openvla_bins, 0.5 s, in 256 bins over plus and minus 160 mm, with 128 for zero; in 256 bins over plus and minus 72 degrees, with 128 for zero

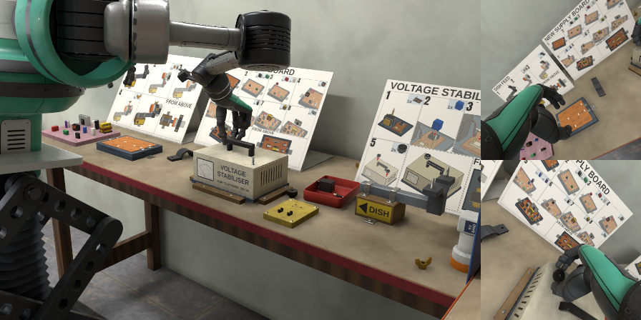R -26 -60 1328, -1 95 32, 62 -24 75, 32, tips 15 24 124, 24 70 126, 6 70 125, -10 39 64, -21 38 57. L -346 -223 1408, -1 95 31, -64 23 -73, 43, tips 15 -18 124, 24 -76 126, 6 -76 125, -10 -40 66, -22 -39 60. Base. Camera 1192, 1 -95 -32

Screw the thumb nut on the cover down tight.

128 129 128 128 56 104 84 128 128 128 128 128 128 128 128 128 128 129 129 128 128 129 128 128 128 128 128 128 114 128 128 128 128 128 128 128 128 128 128 128 128 128 128 128 128 128 128
